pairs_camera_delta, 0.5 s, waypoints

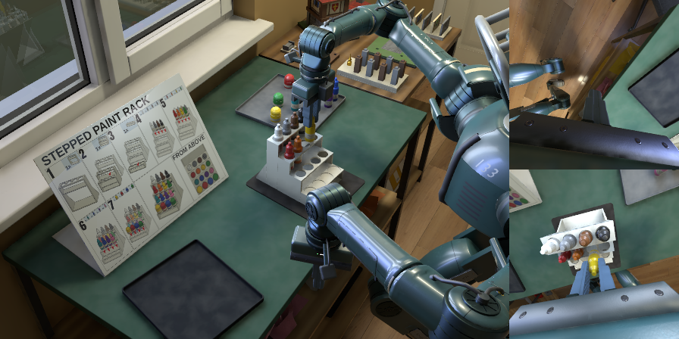R 136 -122 1375, 0 76 65, 64 -50 58, 16. L 124 215 1091, 0 75 66, -97 -17 19, 0. Base. Camera 1766, 0 -75 -66

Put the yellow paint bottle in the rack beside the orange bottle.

R: position x=-11 y=+12 z=+12 grip=-16 | base forward=+0 left=+0 turn_left=+0.0
